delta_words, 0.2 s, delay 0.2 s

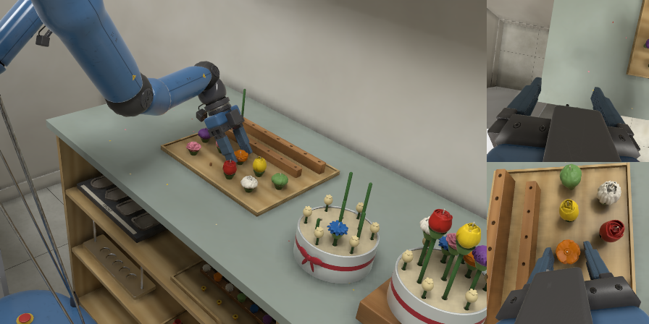R 48 705 1205, 46 82 -34, -58 0 -81, 57. L -376 545 1374, 27 91 31, 69 4 -72, 94. Base. Camera 739, 4 52 86, 100 -8 0

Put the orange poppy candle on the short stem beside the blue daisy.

R right 1 down 2 near 1 tipaway 0 close 21 L right 0 B500500500
